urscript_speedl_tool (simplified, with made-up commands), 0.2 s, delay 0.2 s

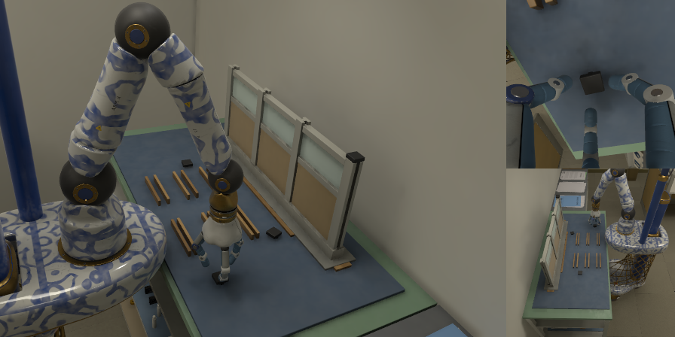R -10 759 806, 0 100 0, 96 0 -28, 51, tips 0 -33 146, 29 16 147, -29 17 146. Base. Camera 818, 5 51 86, 100 -9 0

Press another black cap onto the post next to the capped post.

speedl(in_tool([0.000, 0.002, 0.051, 0.00, 0.00, 0.00]), a=5)
rq_move(179)
set_thumb([0.000, 0.015, 0.000])
set_index([-0.022, -0.008, 0.000])
set_middle([0.015, -0.008, 0.000])
set_base([0.000, 0.000, 0.00])
